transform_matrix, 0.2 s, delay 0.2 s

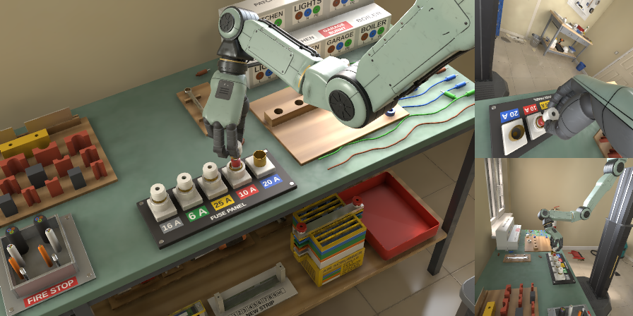R 521 175 122, 0 0 -100, -65 76 0, 25, tips 20 33 148, 31 77 150, 8 77 149, -14 51 67. Base. Camera -283 536 975, 64 -29 -71, -47 -88 -6
matrix: -0.757 -0.653 -0.004 0.521 -0.653 0.757 -0.003 0.175 0.005 0.000 -1.000 0.122; gripper: 0.025; thumb: 0.020 0.033 0.148; index: 0.031 0.077 0.150; middle: 0.008 0.077 0.149; ring: -0.014 0.051 0.067
base: 0.000 0.000 0.000

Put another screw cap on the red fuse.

matrix: -0.758 -0.653 -0.004 0.521 -0.653 0.758 -0.003 0.176 0.005 0.000 -1.000 0.110; gripper: 0.010; thumb: 0.021 0.049 0.144; index: 0.030 0.069 0.148; middle: 0.008 0.070 0.147; ring: -0.014 0.050 0.068
